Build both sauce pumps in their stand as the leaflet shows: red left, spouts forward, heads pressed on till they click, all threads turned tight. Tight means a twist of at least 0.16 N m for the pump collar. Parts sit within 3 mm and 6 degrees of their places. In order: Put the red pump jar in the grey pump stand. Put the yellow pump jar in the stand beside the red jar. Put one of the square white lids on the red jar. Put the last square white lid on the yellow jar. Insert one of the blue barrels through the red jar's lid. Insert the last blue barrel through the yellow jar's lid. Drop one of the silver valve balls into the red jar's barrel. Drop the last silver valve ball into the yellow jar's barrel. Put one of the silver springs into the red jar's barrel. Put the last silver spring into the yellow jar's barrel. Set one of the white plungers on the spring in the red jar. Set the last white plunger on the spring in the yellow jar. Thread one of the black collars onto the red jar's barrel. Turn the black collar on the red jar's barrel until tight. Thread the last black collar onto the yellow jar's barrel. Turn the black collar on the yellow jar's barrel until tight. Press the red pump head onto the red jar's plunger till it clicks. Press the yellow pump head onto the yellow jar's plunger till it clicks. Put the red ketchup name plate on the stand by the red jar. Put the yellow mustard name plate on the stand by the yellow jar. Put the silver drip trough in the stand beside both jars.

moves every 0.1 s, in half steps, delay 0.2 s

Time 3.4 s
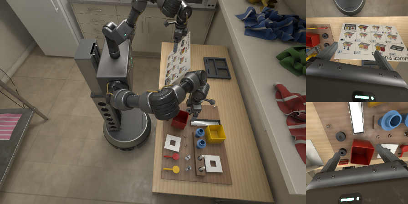C557 R561701364500600500502500400110e512618327 L541653459500600500531500595110e490590501

L501502502
hold
hold
B500500498
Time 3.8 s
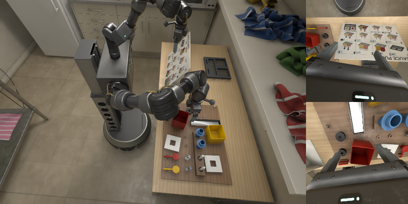C557 R561701364500600500502500400110e511619327 L541652459500600500531500595110e489591500

B500500494
B500500487
B500500480
R499500498 B500500473
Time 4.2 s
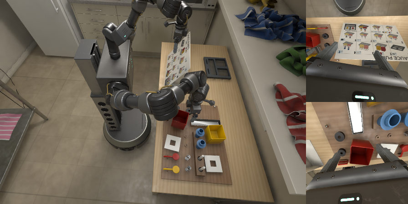C557 R560701362500600500500500400110e509619326 L542653457500600500533500594110e490591499

L498500496 B500500466
B500500460
B500500454
R499500498 B500500449
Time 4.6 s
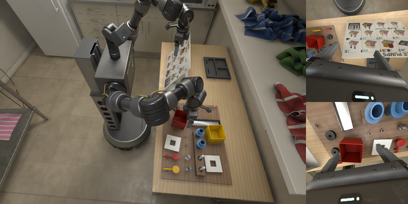C557 R554701352500600500493500400110e502619321 L543653449500600500540500592110e494591496

L500500500500502500500 B500500444
B500500439
R497500499 L499500498 B500500433
B500500429
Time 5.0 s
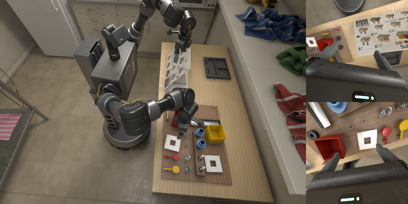C557 R537701332500600500475500403110e479619310 L543653429500600500556500583110e504591483

B500500424
B500500421
B500500419
B500500416
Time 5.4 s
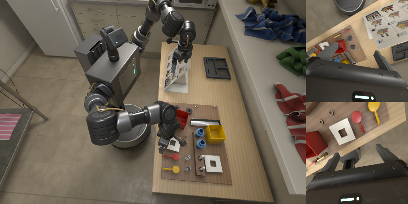C557 R512701312500600500455500411110e451619302 L539653405500600500573500569110e512592466

B500500415
B500500411
R498498499 B500500410
L498498499 B500500410
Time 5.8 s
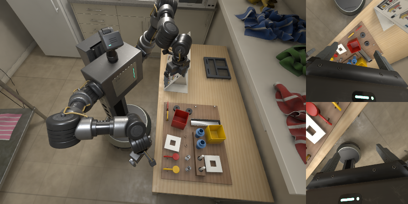C557 R483701297500600500437500422110e426619301 L530653383500600500586500552110e516592451

B500500410
R499500502 B500500411
B500500412
B500500415
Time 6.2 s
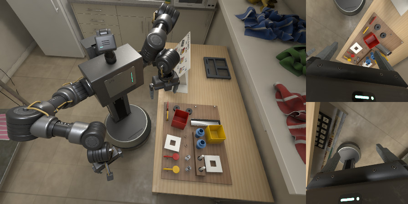C557 R445701289500600500419500441110e391619307 L512652359500600500596500528110e517591429

B500500416
B500500418
B500500422
B500500426
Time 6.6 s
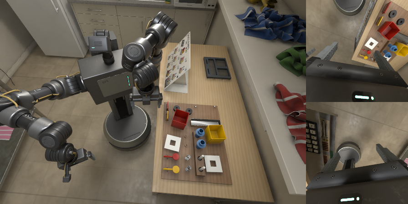C557 R409701290500600500407500463110e360619321 L491653342500600500600500503110e512591408

L502500502 B500500430
B500500433
R502498500 B500500439
B500500443
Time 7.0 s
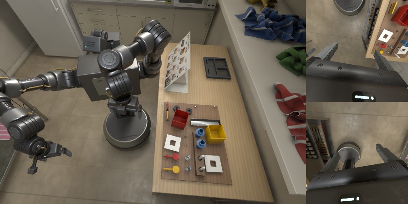C557 R378701298500600500401500483110e337619340 L470653331500600500598500482110e504591391

R502500499 B500500449
R503500501 B500500456
B500500461
L503500501 B500500468
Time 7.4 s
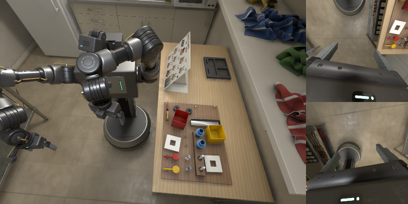C557 R355701309500600500400500500110e320619360 L451653326500600500594500465110e494591378

R502500499 B500500474
R502500499 B500500481
B500500487
R504500498 L504500498 B500500494
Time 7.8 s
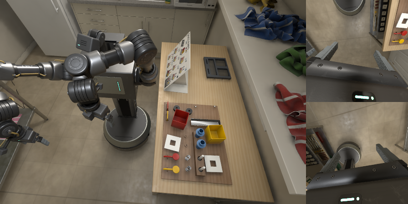C557 R346701315500600500400500508110e315619368 L443653325500600500591500459110e490591374

hold
L503500501500498500500
hold
hold
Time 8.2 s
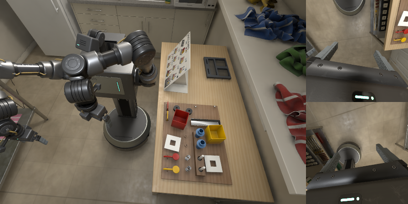C557 R344701317500600500400500510110e314619370 L441653325500600500590500457110e488591372

hold
hold
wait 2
L500502500501502502500
L498506501504504503500
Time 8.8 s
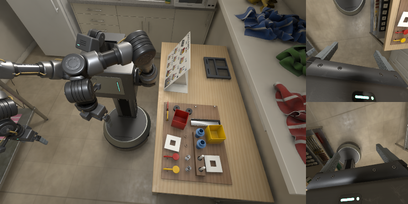C557 R344701317500600500400500509110e314619370 L441653325500600500591500458110e488591372

L496512502506506504500
L496518502510510506500
L495522503512512510500
L494526505513516513500e535526453
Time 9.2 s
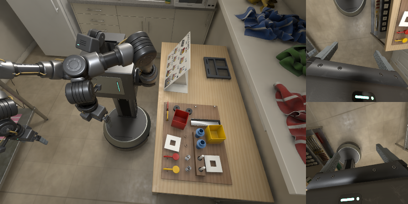C557 R344701317500600500400500509110e314619370 L441654325499600502590502456110e489592371

L494530505514518515500e541532443
L495534507518520518500e545540439
L496534506520522521500e552546438
L497534508522522525500e559556434
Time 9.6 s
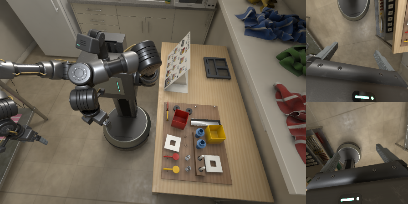C557 R344701317500600500400500509110e314619370 L440659326490599513583515447110e497598360

L500534509521524528500e564564432
L502534508521524532500e569576432
L507532505520522535500e575586435
L513530504519520537500e579596440
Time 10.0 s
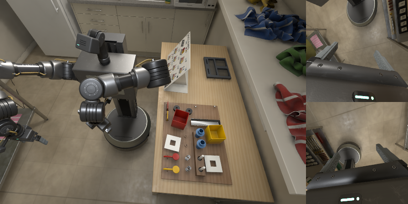C557 R344701317500600500400500509110e314619370 L439666328477593528570536438110e509610347

L519526502516518541500e585604446
L527526500514514545500e589614455
L534524496512510546500e592618469
L543526492509506545500e594624482
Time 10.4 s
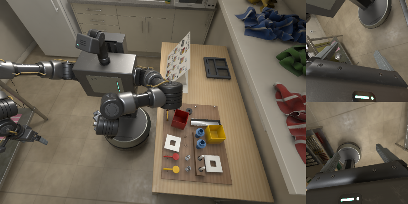C557 R344701317500600500400500509110e314619370 L441671329462583541552556435110e521624338

L552526487506502544500e594626495
L562528484504496543500e595628510
L571530484501492542500e595626528
L580534484498488539500e597620545
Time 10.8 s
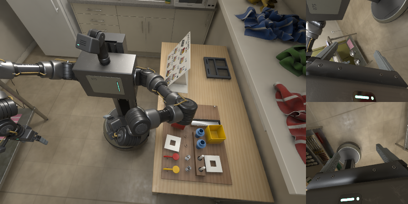C557 R344701317500600500400500509110e314619370 L449676327442565548529572437110e539648334

L585536486492484533500e592606559
L591538490489480528500e588594576
L597540493487476522500e588582590
L602542498486474516500e582570600
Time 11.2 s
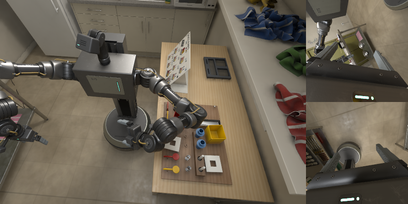C557 R345701316500600500400500509110e314619370 L463683324423548542514577438110e557671342

L602538502485474510500e573548604
L601538509484476504500e565530606
L598532516480476497500e560512609
L593530520481478489500e551496604
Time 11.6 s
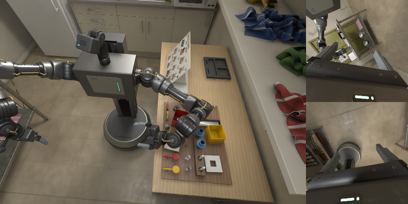C557 R345701317500600500400500509110e314619370 L485691323411541522517571432110e577686366

L588524523481480485500e545478598
L582518524481482480500e536464594
L576512526481486476500e528452587
L567508526482490473500e519444573
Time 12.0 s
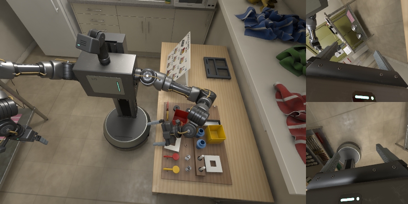C557 R345701317500600500400500509110e314619370 L503697327413549503531560427110e586683386

L558504527484494472500e512440563
L548500523486496471500e507438555
L540496522487500471500e501434542
L532496520489504470500e497432529
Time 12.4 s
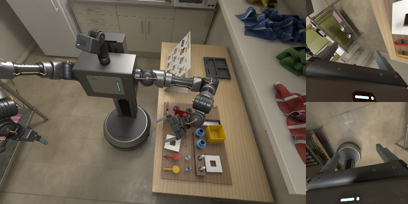C557 R344701317500600500400500509110e314619370 L515698331421561492544547423110e588674397

L526494516490506471500e493434522
L520492512491506473500e491436518
L515494512492506475500e489442514
L510494511494508479500
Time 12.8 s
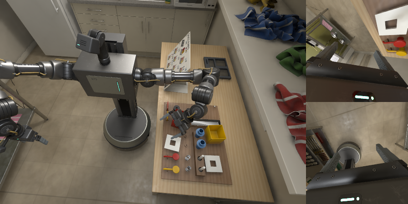C557 R344701317500600500400500509110e314619370 L522697335434574487551531419110e588661403

L506494508495508480500
L504494504496508484500
L502496504496506488500
L502498504498506492500e495484498
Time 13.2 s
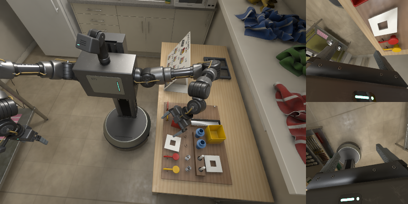C557 R344701317500600500400500509110e314619370 L524696337447584486550518415110e585648406

L501498502499504494500
hold
hold
hold
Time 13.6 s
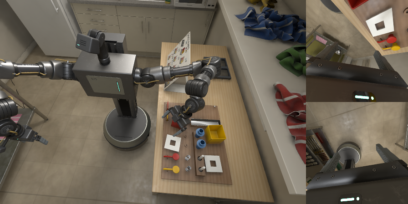C557 R344701317500600500400500509110e314620370 L525696338451586487548514414110e584645405

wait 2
L501500502499500498500
L499498503498504492500
L499496503497510486500e489472492
L496494504495516478500
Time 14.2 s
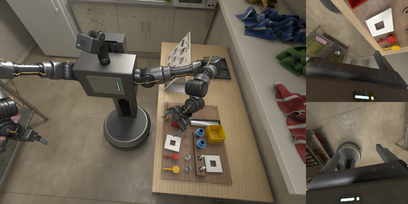C557 R345701317500600500400500509110e314620370 L525696338452587487548513413110e583644405

L491496505494522471500e469440475
L481496503495530464500e459424463
L471500501496536462500e448422446
L463504498499542462500e438422435
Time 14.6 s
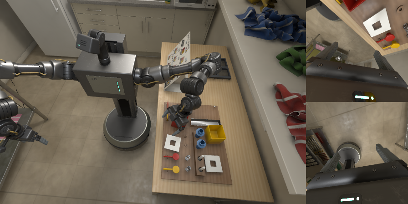C557 R345701317500600500400500509110e314619370 L524695339465593489539504408110e578633401

L457510499502546463500e434430428
L453516499504548469500e434444423
L452518502504546473500e438460426
L456518502503538480500e448472437
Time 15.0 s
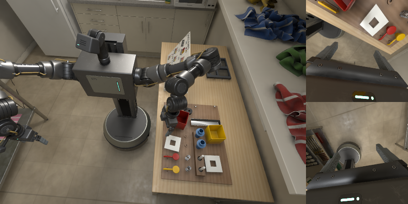C557 R344701317500600500400500509110e314619370 L518695338485599495516497401110e569621391

L466516504503530487500e460484453
L479510504504518494500e477492471
L492504502e491498487
L498500501500502500500
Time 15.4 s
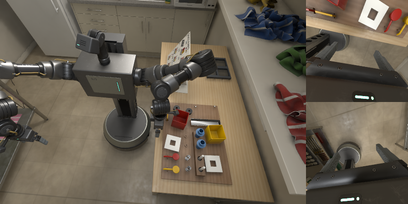C557 R344701316500600500400500509110e314619370 L509699339499600499488499401110e558615378

L500500500
hold
hold
B497500498
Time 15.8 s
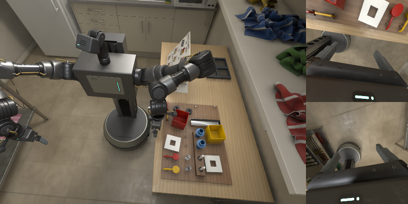C557 R345701317500600500400500509110e314619370 L508700339500600500485500401110e556614377

B486500491
B472500482
B458501473
R498494513 B448502466
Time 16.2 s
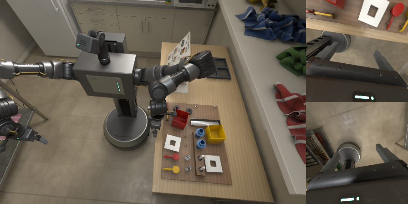C557 R343702320500600501401500511110e313619378 L507700340500600501483501401110e556615379

L498496505 B440502461
B438502461
B441502463
B446502466
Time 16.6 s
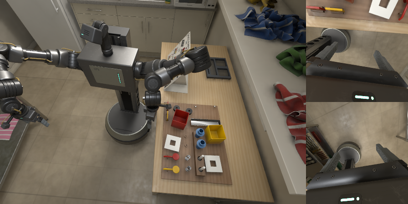C557 R336701348500600500402500520110e311619405 L501700354500600500475500403110e553614387

B456501473
B470501482
R502502493 L502504496 B486500492
hold
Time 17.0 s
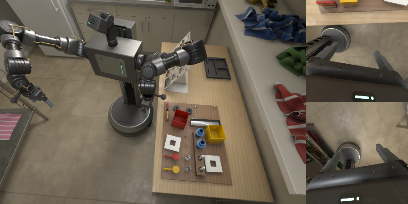C557 R331701381500600500404500529110e311619439 L495699370500600500465500406110e551614397

R500504490
hold
hold
hold
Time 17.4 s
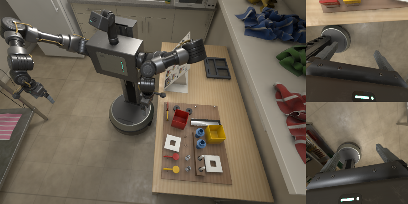C557 R331701384500600500405500530110e312619444 L495700372500600500464500407110e551615399

hold
hold
L499500498
hold
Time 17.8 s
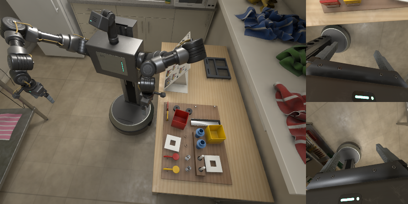C557 R331701385500600500405500530110e312619444 L495700372500600500464500407110e551615399

hold
hold
E509498
E529494
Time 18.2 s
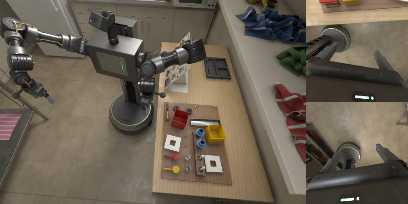C557 R331701385500600500405500530110e312619444 L495700372500600500464500407110e551614399

E557489
E587483
E615478
E638473
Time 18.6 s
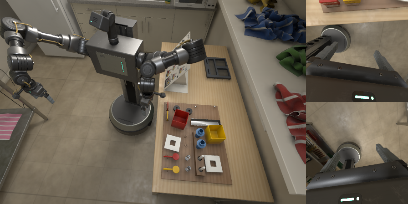C557 R331701385500600500405500530110e312619444 L495700372500600500464500407110e551614399

E657469
E669467
E673466
E671467
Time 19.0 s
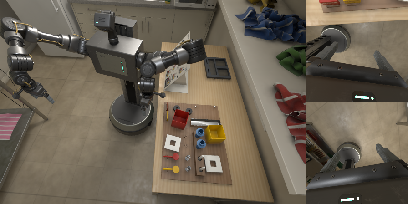C557 R331701385500600500405500530110e312619444 L495700372500600500464500407110e551614399

E661469
E646472
E624476
E597481
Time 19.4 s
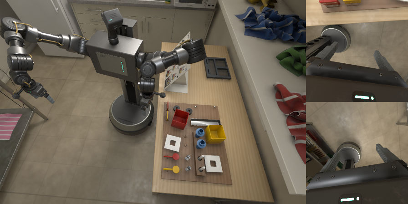C557 R331701385500600500405500530110e312619444 L495700372500600500464500407110e551614399

E565487
hold
hold
hold
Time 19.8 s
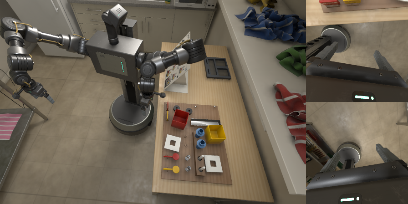C557 R331701385500600500405500530110e312619444 L495700372500600500464500407110e551614399

hold
hold
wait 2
L504484500
L512468497
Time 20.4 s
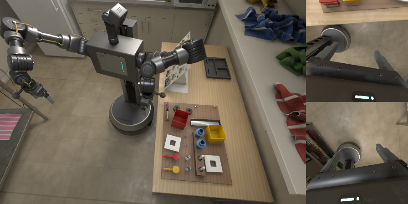C557 R331701385500600500405500530110e312619444 L495700372500600500464500407110e551614399

L540464492
L570472486e539506542
L596490481500498500500e544504553
L608502479e536496561
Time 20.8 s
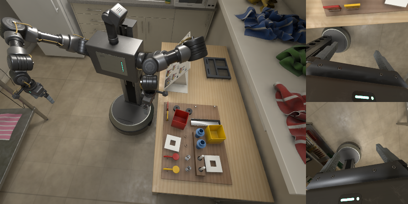C557 R330701385500600500405500530110e312619444 L500694371500600500464500407110e553614402

L610510478e530496557
L610512478499498498500e523496551
L612512477e521502541
L614512476e515498535
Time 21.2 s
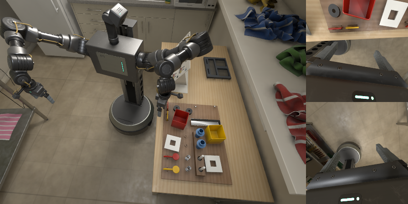C557 R331701385500600500405500530110e312619444 L520695367499600500465500406110e561614413

L607512477499498498500e513502525
L594514480
L567528485
L544540490
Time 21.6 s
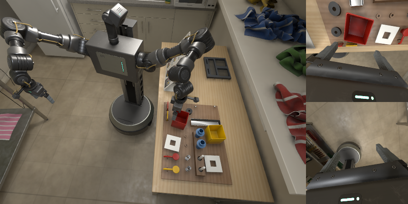C557 R331701385500600500405500530110e312619444 L542698362499600500466500406110e565616420

L522544495
L508534499
L500522500
L498512501
